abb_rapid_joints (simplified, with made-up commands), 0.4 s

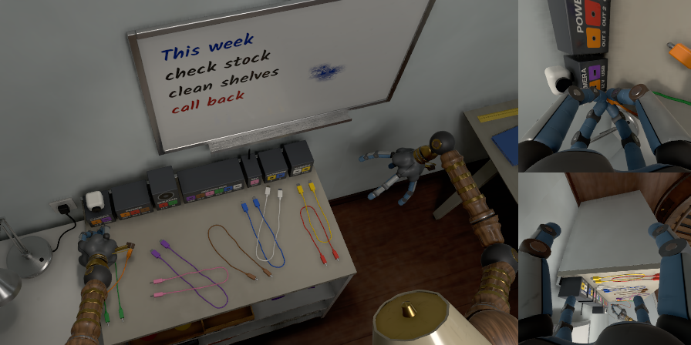R joints 60 57 -68 78 81 -91 -115, 743 -403 95, 9 49 -87, -59 73 35, 195, tips 0 -110 179, 109 0 179, 0 109 179, -109 0 179. L joints 70 87 -124 80 34 -11 111, 831 645 59, 78 4 -63, -41 -73 -55, 6, tips 0 18 178, 10 3 173, -2 -7 173, -18 -2 177. Torso joints 296. Base. Camera 67 357 1755, 44 -17 -88, -29 -96 4
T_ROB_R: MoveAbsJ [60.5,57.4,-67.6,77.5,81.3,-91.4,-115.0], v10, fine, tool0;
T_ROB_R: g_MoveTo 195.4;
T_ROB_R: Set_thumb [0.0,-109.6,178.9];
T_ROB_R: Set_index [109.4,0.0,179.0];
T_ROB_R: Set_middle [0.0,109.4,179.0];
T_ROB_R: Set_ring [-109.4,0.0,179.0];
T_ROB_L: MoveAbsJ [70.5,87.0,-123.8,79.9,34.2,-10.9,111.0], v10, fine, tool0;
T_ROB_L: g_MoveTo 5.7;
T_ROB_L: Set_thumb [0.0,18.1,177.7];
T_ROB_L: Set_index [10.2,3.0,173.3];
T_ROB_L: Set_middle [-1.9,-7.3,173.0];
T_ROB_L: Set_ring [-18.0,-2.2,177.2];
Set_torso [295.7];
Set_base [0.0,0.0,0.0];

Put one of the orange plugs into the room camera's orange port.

T_ROB_R: MoveAbsJ [60.5,57.4,-67.6,77.6,81.3,-91.4,-115.0], v10, fine, tool0;
T_ROB_L: MoveAbsJ [67.6,86.0,-123.5,75.6,35.1,-9.7,110.5], v80, fine, tool0;
T_ROB_L: g_MoveTo 0.0;
T_ROB_L: Set_thumb [0.0,9.1,171.7];
T_ROB_L: Set_index [5.2,-0.1,170.3];
T_ROB_L: Set_middle [0.2,-3.3,170.0];
T_ROB_L: Set_ring [-5.4,6.6,169.7];
Set_base [0.0,-0.1,0.0];
